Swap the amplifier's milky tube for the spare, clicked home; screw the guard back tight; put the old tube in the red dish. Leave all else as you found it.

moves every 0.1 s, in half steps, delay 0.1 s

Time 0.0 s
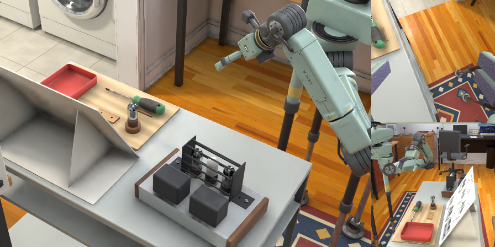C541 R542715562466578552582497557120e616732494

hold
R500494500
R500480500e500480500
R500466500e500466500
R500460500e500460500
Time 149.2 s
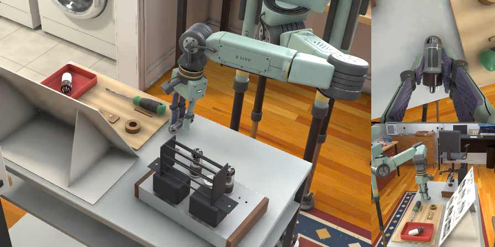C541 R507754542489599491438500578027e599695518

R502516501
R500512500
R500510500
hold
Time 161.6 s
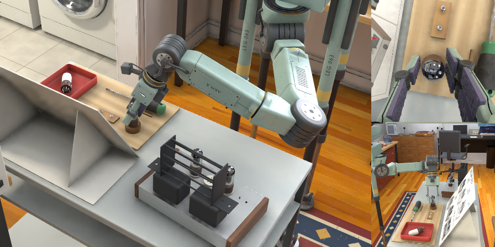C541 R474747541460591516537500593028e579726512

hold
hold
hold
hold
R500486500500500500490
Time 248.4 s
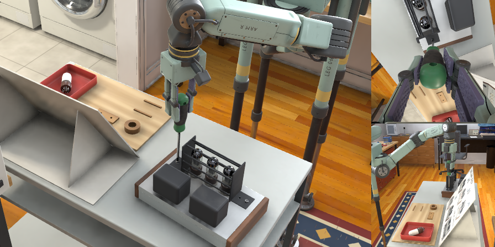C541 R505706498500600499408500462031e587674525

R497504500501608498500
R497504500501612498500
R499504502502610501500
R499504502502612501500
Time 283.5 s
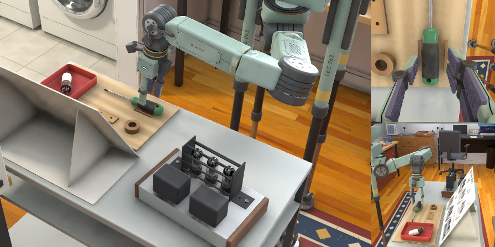C541 R485739563486599508552500585045e572694516

R534406521508500512500
R531428519507500511500
R522450514505500507500
R512476508
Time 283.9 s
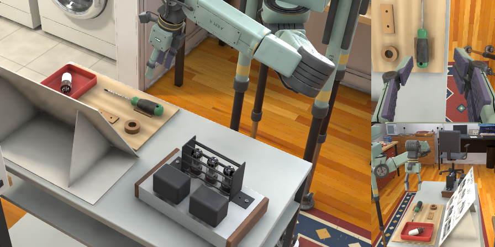C541 R490724567479597512552501586070e579690517

R505492504503502500500
hold
hold
hold
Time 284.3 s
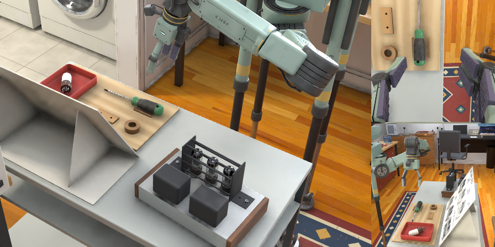C541 R491722568478597513552500585080e579690517

hold
hold
hold
hold
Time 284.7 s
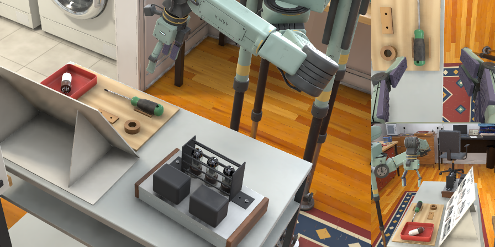C541 R491722568478597514553500585080e579690517

hold
hold
hold
hold
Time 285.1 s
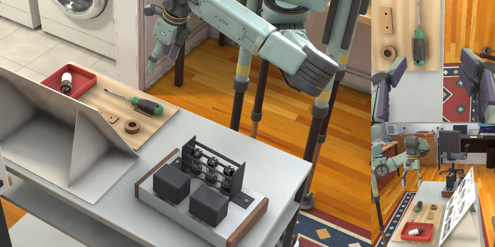C541 R491722568478597514553500585080e579690517

done
